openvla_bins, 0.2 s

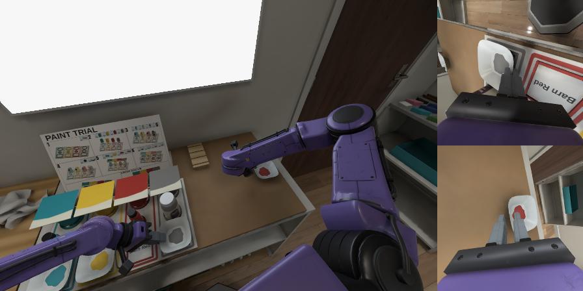R 146 97 765, 46 19 87, 78 -54 -30, 19. L -198 319 584, 56 44 70, -77 59 25, 4. Base. Camera 684, 0 -71 -70

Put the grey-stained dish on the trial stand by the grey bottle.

134 134 135 128 127 127 52 128 128 128 128 128 128 44 128 128 128
